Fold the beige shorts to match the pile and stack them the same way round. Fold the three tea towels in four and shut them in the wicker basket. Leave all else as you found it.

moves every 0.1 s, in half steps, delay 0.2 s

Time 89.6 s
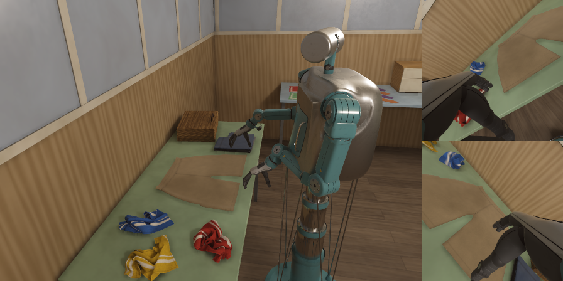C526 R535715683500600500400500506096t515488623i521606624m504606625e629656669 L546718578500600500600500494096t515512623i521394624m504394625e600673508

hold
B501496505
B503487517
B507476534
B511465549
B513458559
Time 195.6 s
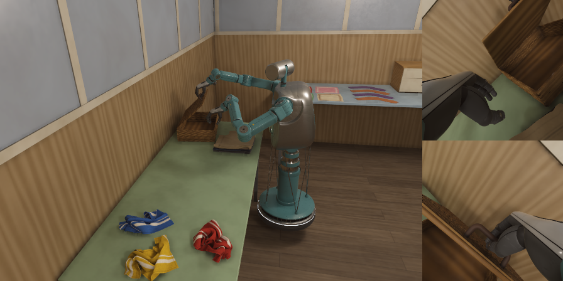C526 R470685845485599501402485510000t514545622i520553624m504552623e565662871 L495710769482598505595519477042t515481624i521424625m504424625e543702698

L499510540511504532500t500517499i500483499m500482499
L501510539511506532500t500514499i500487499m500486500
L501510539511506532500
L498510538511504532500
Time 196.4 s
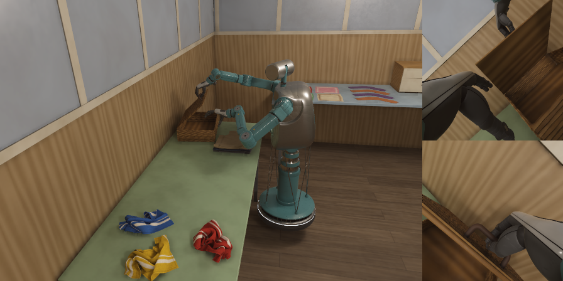C526 R470685845485599501402485510000t514545622i520553624m504552623e565662871 L493713787440577521574563477096t515512623i521394624m504394626e549715701

L497510535511504532500
L495510531510504531500
L489508532508504525500
L482506531505502520500
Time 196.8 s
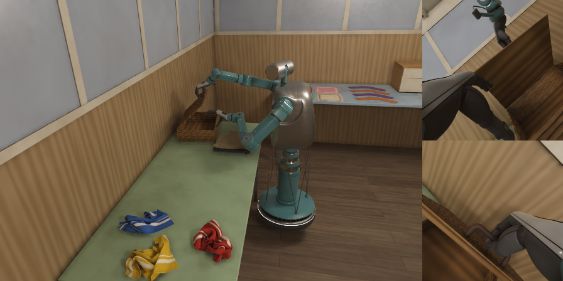C526 R470685844485599501402485510000t514545622i520553624m504552623e565662871 L492714795425560528556580481096t515513623i521394624m504394626e553721705

L472504529506502517500e496502529
L466504527505500515500e491498528
L463502524506500513500
L464500522506500513500
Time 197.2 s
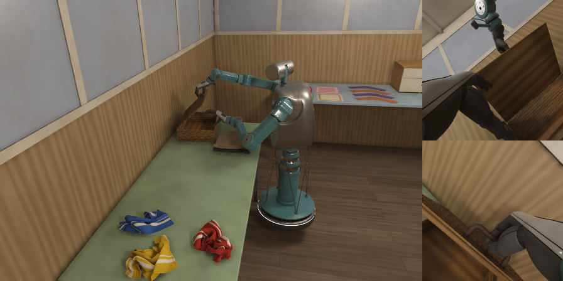C526 R470685845485599501402485510000t514545622i520553624m504552623e565662871 L488715801417546532542589484096t515512623i521394624m504394626e555724711

L462494518505500511500
L465490515503500507500
L472486511502500504500
L482484504
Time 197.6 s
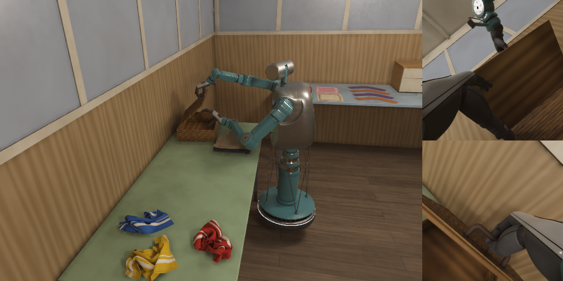C526 R470685845485599501402485510000t514545622i520553624m504552623e565662871 L481715806413537533535593487096t515512623i521394624m504394626e553724717

L492488502
hold
hold
hold
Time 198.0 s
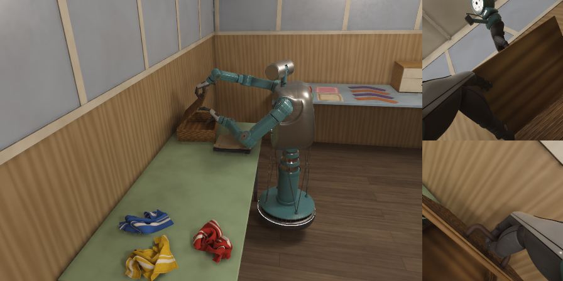C526 R470685844485599501402485510000t514545622i520553624m504552623e565662871 L475712808412535533532594488096t515512623i521394624m504394626e551722720

Rt502510496i500492497
Rt501504499i500496499m500499500
Rt500499500i500501500m500501500
Rt500499500
Rt500498500i500502500m500502500
Rt500491501i500507500m500508501
Rt501485501i500513500m500511501
Rt501482501i500513500m500514501
Rt501484500m500510501
Rt500492500
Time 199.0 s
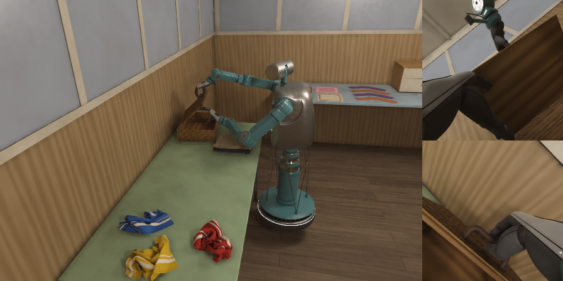C526 R470685845485599501402485510008t514536624i521560625m504559624e565662871 L475712808412535533532594488096t515512623i521394624m504394626e551722720

Rt500498501m500503501
Rt500501501 Lm500500499
Rt500502501
hold
